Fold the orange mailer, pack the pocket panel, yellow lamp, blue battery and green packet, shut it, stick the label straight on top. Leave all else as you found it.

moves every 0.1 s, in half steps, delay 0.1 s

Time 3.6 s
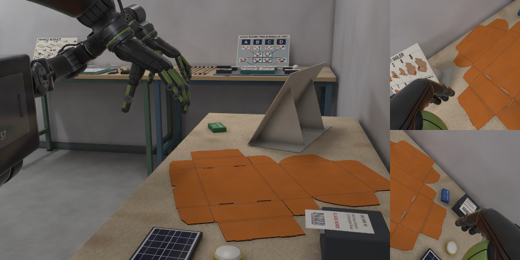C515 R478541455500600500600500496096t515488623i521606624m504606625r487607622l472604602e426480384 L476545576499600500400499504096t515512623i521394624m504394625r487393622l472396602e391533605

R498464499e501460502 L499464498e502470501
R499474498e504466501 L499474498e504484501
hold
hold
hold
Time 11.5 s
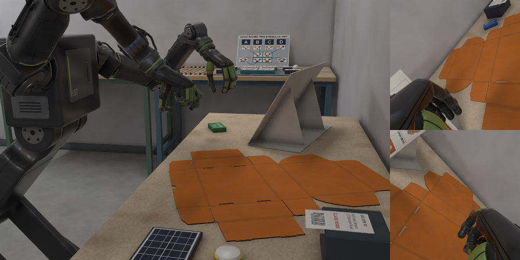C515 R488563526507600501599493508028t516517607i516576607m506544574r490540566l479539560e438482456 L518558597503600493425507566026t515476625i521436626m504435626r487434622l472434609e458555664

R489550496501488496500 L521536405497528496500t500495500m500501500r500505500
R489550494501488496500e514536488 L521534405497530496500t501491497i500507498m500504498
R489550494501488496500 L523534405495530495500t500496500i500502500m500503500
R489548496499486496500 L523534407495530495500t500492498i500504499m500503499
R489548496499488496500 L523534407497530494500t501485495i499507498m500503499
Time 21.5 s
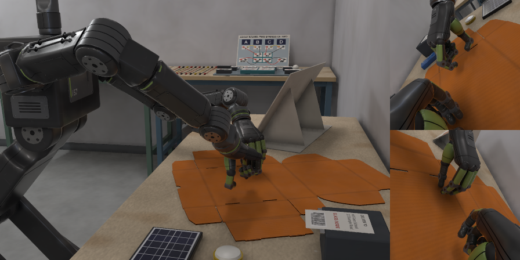C515 R525606501504600504562494578027t516518606i516577607m506544574r490540566l479539560e454512456 L532605539504598483478518596008t512465625i521442625m504442625r487441622l472439609e472574619

R503538491e503546495 Lt501507501
R500524500 Lt502507502
hold
Rt499498501 Lt503507502
hold
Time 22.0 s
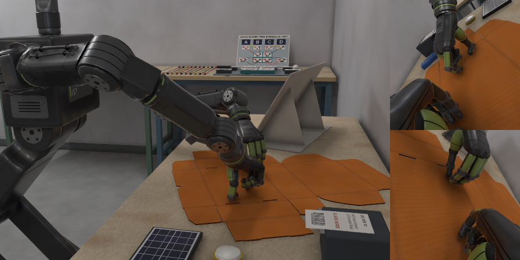C515 R525611499502600502559497581027t516519606i516577607m506544574r490540566l479539560e455520455 L532605539505598483478518596008t513464624i521442625m504442625r487441622l472439609e472574619

Lt504507502
R493514507502504500500 L499512506500502502500
R490514514502508500500 L500512512500506502500
R485514521502508500500 L501512516500510502500t504508502
R482514525502508500500e500504498 L501512518500510500500
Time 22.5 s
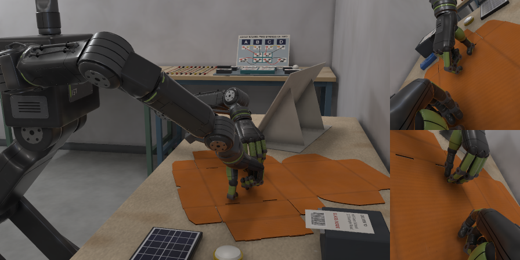C515 R525611499502600502562497578028t513517606i516577607m506544574r490540566l479539560e455519456 L533605540504598482481518597005t515462624i521442625m504442625r487441622l472439609e472574619

R480514528502508502500t504498500 L497510521502510500500t502511502
R478514526504508501500t506498500 L496510523502508502500t500513503
R481514519t507498501 L497510517
Rt508498501 L498510511502502502500t499514503
Lt498515503
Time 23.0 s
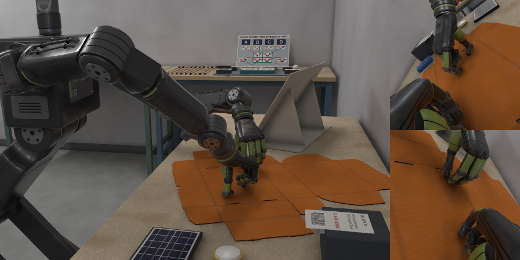C515 R523611503503600502566497575027t512518606i516577607m506544574r490540566l479539560e455516456 L533606543503598482487518598004t518461624i521442625m504442625r487441622l472439609e472573619

Rt508498500 Lt497515502
hold
Rt508497500e499520492 Lt496515503
Re494522487 Lt496515503
R489514508t508497500e491530481 Lt496515503
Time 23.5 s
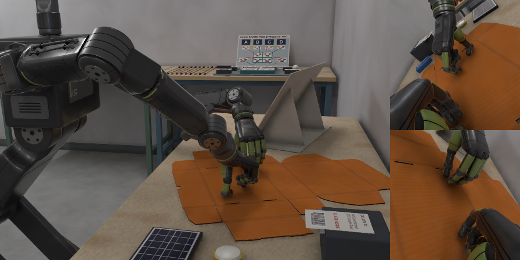C515 R523611503502600502566497575027t515518606i516577607m506544574r490540566l479539560e455516456 L532605543502598482488518598006t517463624i521442625m504442625r487441622l472439609e473573619

Re491532481 Lt495515503
Re491536481
Re486538478
Rt505497500e489538482 Lt495514502
Rt504496501e487540480 Lt495514502
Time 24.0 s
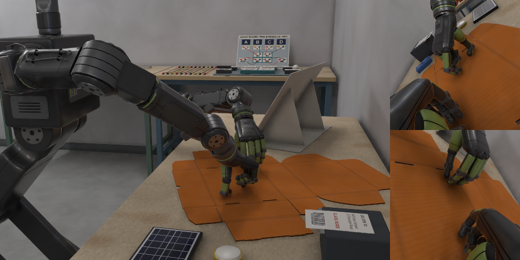C515 R522611503502600502567497575027t518518606i516577607m506544574r490540566l479539560e452522452 L532605543502598482488518598007t516464624i521442625m504442625r487441622l472439609e473572619

Re485544480 Le496502501
R491514506e483546482 Lt495514502e500504500
Rt503497500e483552482 Lt494514502
Re479552483
R490514504e484552488
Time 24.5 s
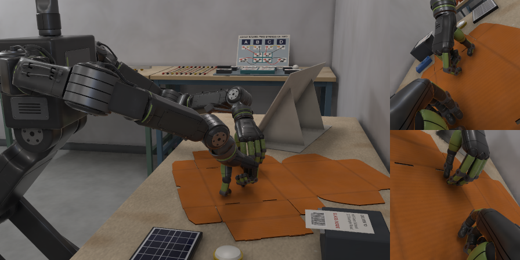C515 R522611504502600502567497574028t518517606i516577607m506544574r490540566l479539560e449531447 L532605543502598482488518598008t515464624i521442625m504442625r487441622l472439609e473573619

Rt503497500e482552491 Lt495513502
R492512503t502497500e481558493
Rt501497500e481558497
R494512503e482556499 Lt496511502
R494512503e482558503
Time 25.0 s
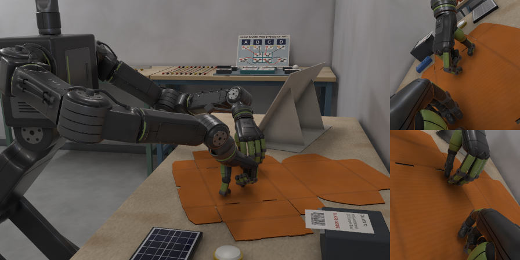C515 R522611504502600502567497574028t518517606i516577607m506544574r490540566l479539560e445544445 L532605543502598482488518598009t514466624i521442625m504442625r487441622l472439609e473572619

Rt500497501e481558505 Lt496510502
Re481556509
R494512501e482556513
R496512501500498498500e482558517
Rt500496500e483558521 Lt497510501
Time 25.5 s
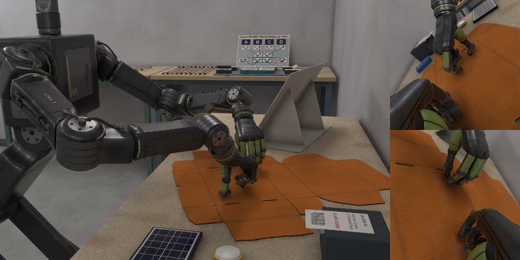C515 R522611504502600502567497574027t517518607i516577607m506544574r490540566l479539560e441557447 L532605543502598483488518598008t515465625i521442625m504442625r487441622l472439609e473572619

Rt499495500e484558525
Re484556529
Rt499495500e485554533 Lt497510502
R494506499500500500500t499495500e485550533 L501508504
R485478505502504500500e486528512 L504492501500496500500
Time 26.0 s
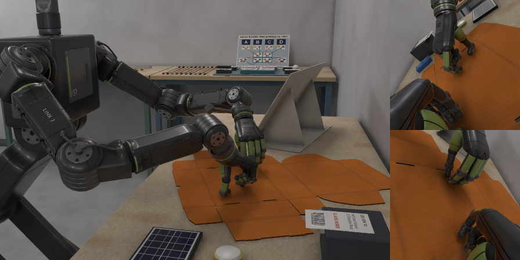C515 R522611504502600502567497574027t517518607i516577607m506544574r490540566l479539560e438571454 L532605543502598483488518598008t515465624i521442625m504442625r487441622l472439609e473573619

R470446515504508497500t499495500e482506489 L508476499500492500500
R442448532505518493500t500500499e459522486 L513478492500486500500t498506501
R416478546505528493500t500503499e433574527 L514490488500482498500t502495499
R407498550505530493500e420622594 L507514491500488500500t503491499
R408502547503532493500e414626642 L502528498500494500500
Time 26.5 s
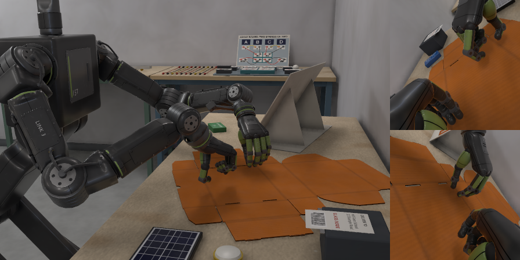C515 R508604511506600505578492562029t516516607i516577607m506544574r490540566l479539560e428582457 L536603541504599483477517596014t513471625i521442625m504442625r487441622l472439609e473571619

R410504545503534495500e408602657 L500536502
R412506545503534495500e403570649 L498542502
R434516531504526497500e415540603 L498544498t499499500
R471514511504512499500e455514546 L497544496502502502500
R498508498 Lt499503501
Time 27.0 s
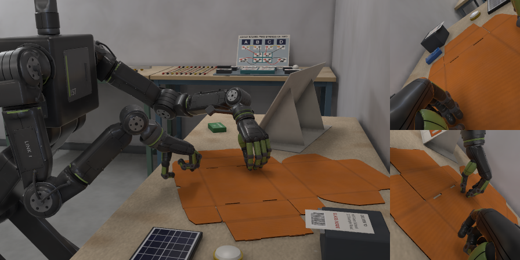C515 R486605522512599506592486538028t516517607i516577607m506544574r490540566l479539560e403605492 L536606542505598483476518595005t516462624i521442625m504442625r487441622l472439609e473572618

Lt499504501
R506502497 L506502497500500500500t498505501m500499500r500499500
R504500497500500500500
L504504497t498505501
Lt498502501
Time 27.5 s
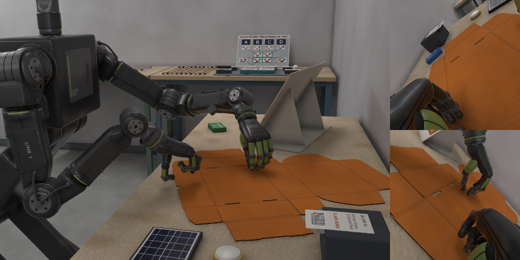C515 R487606521512599506592486537028t516517607i516577607m506544574r490540566l479539560e401606493 L537605541505598483476517596010t516466624i521442625m504441625r487440622l472439609e473572617

L496506501500500500500
hold
R501476494 L498482500
R502440486 L498444500
R501416480e564486510 L498436500t501500500
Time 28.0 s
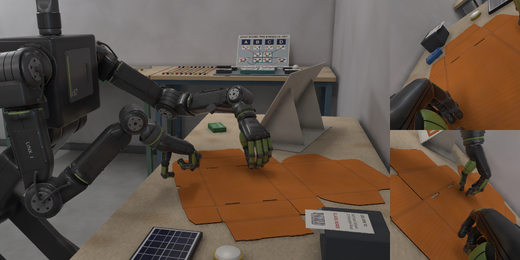C515 R487602520512599507592486537028t516517607i516577607m506544574r490540566l479539560e403606493 L537603541504599484476517596010t514467625i521442625m504441625r487440622l472439609e473572618

R498410478e575480514 L496466501
R500412478e581474511 L496490501t501499499
R502412477e587468510
R500434486e566472508
R499470494
